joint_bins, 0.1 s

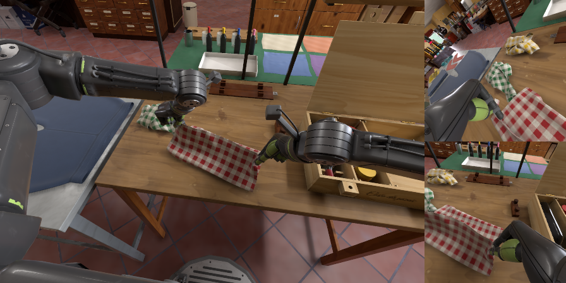R joints 81 48 -89 130 54 -73 114, 411 -79 93, -9 48 -87, 93 -27 -25, 0, tips 13 44 125, 17 52 126, 7 45 63, -10 43 56, -22 42 51. L joints 101 31 -109 104 68 -97 130, 504 177 98, 1 -3 -100, -55 -83 2, 0, tips 10 -59 117, 22 -25 112, 6 -48 63, -10 -43 56, -22 -42 51. Torso joints 365. Base. Head 8 50. Camera 99 10 529, 63 9 -77, 14 -99 0

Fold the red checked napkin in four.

126 128 127 123 128 132 124 0 128 128 128 128 128 128 128 128 128 128 128 128 128 128 128 125 125 127 121 127 130 126 0 128 128 128 128 128 128 128 128 128 128 128 128 128 128 128 128 128 128 128 128 128
